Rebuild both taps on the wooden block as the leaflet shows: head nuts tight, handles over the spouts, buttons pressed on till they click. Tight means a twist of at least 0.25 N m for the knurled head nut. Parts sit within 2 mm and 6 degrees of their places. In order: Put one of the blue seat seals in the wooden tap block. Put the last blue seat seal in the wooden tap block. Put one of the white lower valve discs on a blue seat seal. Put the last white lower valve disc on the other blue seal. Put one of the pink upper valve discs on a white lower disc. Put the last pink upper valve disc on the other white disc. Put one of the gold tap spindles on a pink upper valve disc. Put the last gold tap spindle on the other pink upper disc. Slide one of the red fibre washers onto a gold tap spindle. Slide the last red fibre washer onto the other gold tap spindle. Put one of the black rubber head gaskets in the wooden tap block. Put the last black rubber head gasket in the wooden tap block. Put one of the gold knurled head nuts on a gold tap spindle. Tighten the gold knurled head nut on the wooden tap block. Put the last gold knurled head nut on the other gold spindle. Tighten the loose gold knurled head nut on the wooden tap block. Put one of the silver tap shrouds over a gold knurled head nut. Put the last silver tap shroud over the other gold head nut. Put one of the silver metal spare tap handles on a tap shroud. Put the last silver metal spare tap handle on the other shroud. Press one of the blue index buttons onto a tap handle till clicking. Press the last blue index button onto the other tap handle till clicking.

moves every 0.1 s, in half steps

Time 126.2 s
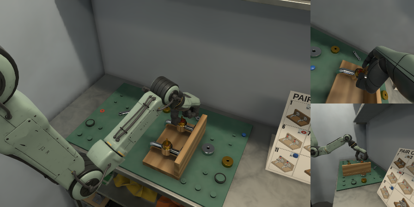C540 R520679437500600500570500572010t522535628i524576630m508552586r487550576e444650357

R500484500t500501500m500501504r500498505
R500490500
hold
hold
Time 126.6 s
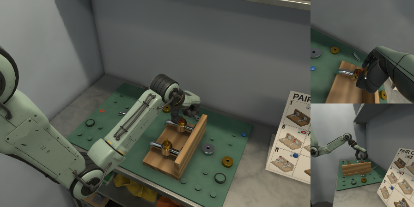C540 R520677437500600500570500572009t522536629i523576630m508553589r487548580e444650357

R492494504
R479490509i500501500
R463492516
R449498523
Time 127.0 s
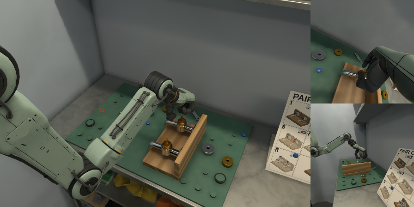C540 R516675439500600500570500572010t522536629i523577630m508553589r487548580e442650357

R430504533
R418508538
R408514540
R406516543
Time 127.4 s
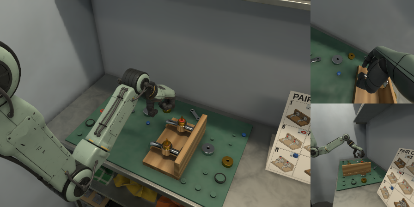C540 R495678448500600500570500572010t522536629i523577630m508553589r487548580e436651356

R406518543500500500500
R406520543
R406522543
R406522543
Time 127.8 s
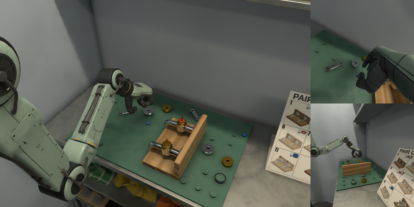C540 R474682458501600500570500571010t522536629i523577630m508553589r487548580e431651355

R404524542
R406524543
R407526542
R408526540
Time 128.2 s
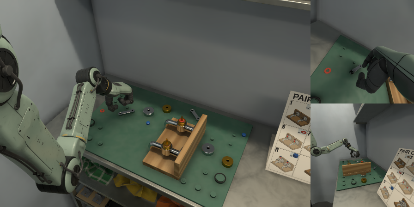C540 R456687467501600500570500571010t522536629i523577630m508553589r487548580e428651359

R415528538
R425526536
R437524528
R451520521
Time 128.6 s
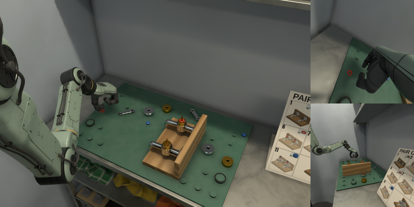C540 R439693474501600500570500572010t522536629i523577630m508553589r487548580e424650365

R466514516
R478510510
R490506505
hold
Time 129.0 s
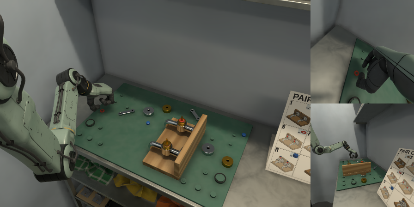C540 R433696477500600500570500572010t522536629i523577630m508553589r487548580e423649367

R500498500
hold
R498502499
R496510502
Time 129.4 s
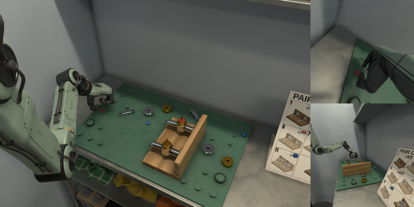C540 R433696477500600500570500572010t522536629i523577630m508553589r487548580e423649367

R495518506501498498500
R495524506
R495528503
R499524502
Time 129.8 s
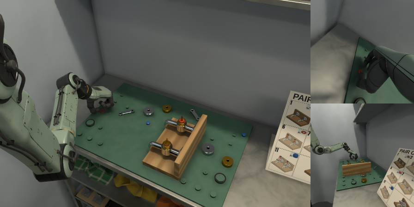C540 R432701478501600500569499572010t522536629i523577630m508553589r487548580e423649367

R500516500
R500510500
R500508500
hold
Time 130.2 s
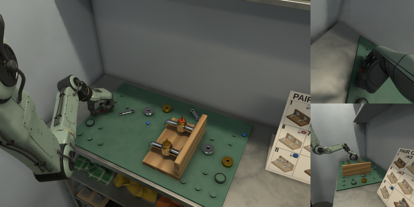C540 R432704478501600500569499572010t522536629i523577630m508553589r487548580e423649367

hold
Rt500501500i500499500
Rt500504500i500496500
Rt500504500
Ri500496500
Ri500496500
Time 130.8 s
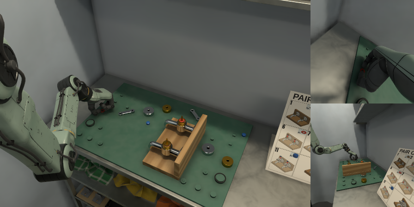C540 R432704478501600500569499572004t522540629i524574630m508553589r487548580e423649367

Rt500497500i500500501
Rt500499499i500498499m500500499r500500499
Rt501504498i501495498m500499496r500500496
Ri501494498
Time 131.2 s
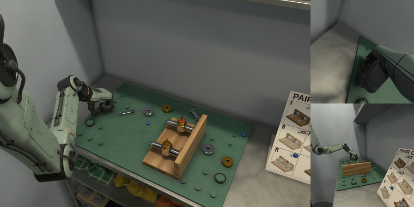C540 R432704478501600500569499572005t522538628i524572630m508553588r487548578e423649367

Rm500500496r500500496
Rt501505498m500500496r500500497
Rm500500496r500500497
Rm500500496r500501497
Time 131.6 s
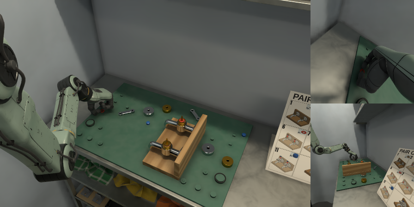C540 R432704478501600500569499572004t522538629i524572631m508552583r487548574e423649367

R500496500
R500490500m500500496r500501497
R500486500
R500484500m500501497r500501497
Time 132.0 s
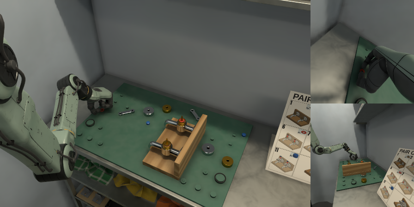C540 R432702478501600500569499572004t522538629i524571631m508552578r487549570e423649367

R500490500
R500496500
Rm500501499r500502499
hold
hold
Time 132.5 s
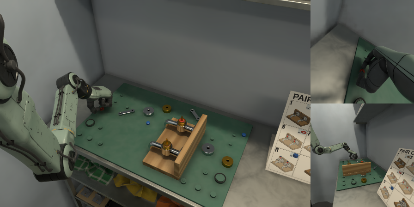C540 R432701478501600500569499572005t522538629i524571631m508554576r487552567e423649367

R500492500
R501480498
R506466492
R514458486
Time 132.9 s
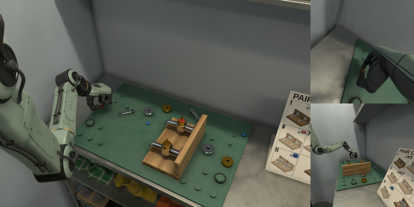C540 R433695477501600501569499572005t523538629i524571631m508554576r487552567e423649367

R526448475
R539446463
R553450450
R562456442
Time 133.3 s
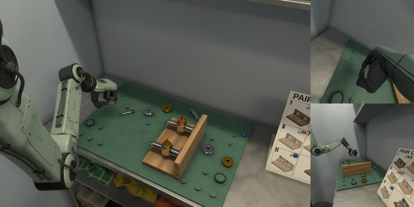C540 R442683468500600501569499572005t523538629i524571631m508554576r487552567e425651361

R566462438
R567466436
R568472435
R570476436497502500500
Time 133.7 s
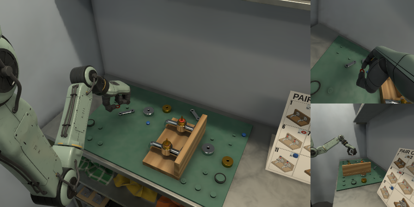C540 R457676453500600501569499572005t523538629i524571631m508554576r487552567e427652351

R570478433
R570480433
R570482433
R570484433
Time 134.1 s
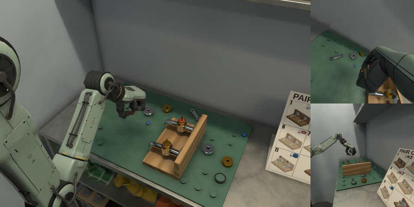C540 R471672440500600500569500572005t523538629i524571631m508554576r487552567e427653343

R571488434
R571490434
R571492434
R570496433
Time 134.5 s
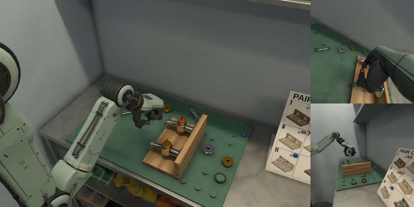C540 R489670424500600500569500572005t523538629i524571631m508554576r487552567e425653339

R564500436
R558502444
R549506455
R540508465
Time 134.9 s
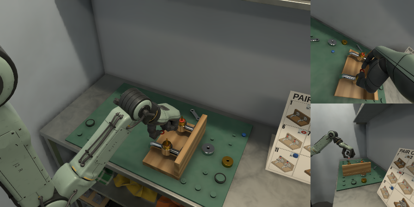C540 R501671412500600500569500572005t523538629i524571631m508554576r487552567e424653339

R526508475
R517506483
R509506492500500500500
R503506500
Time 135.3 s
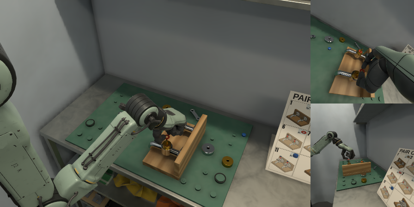C540 R505672409499600500569500572005t523538629i524571631m508554576r487552567e425653339

hold
hold
hold
R498504499
R500508500
